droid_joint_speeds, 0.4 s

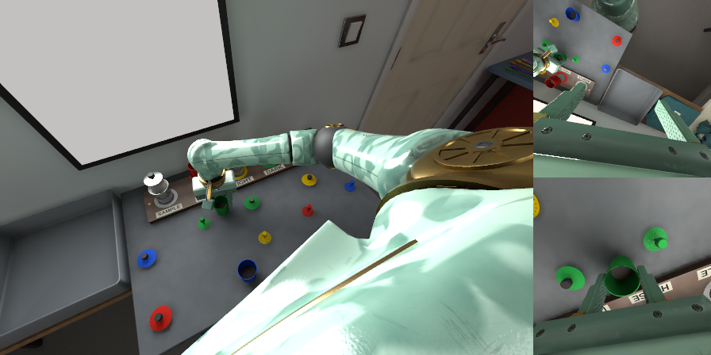R joints 51 32 -70 87 86 -100 109, 452 -178 44, 0 0 -100, 45 89 1, 47. L joints 139 35 -111 106 162 -107 98, 385 148 470, 0 0 -100, 0 100 0, 110. Torso joints 441. Base. Head -41 52. Camera 92 -50 631, 46 -41 -79, -66 -75 0

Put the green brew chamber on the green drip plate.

[0.18, 0.27, 0.07, 0.25, 0.35, -0.24, -0.01, 0.64, 0.00, 0.00, 0.00, 0.00, 0.00, 0.00, 0.00, 0.00, 0.000, 0.000, 0.000, 0.000, 0.00, 0.00]
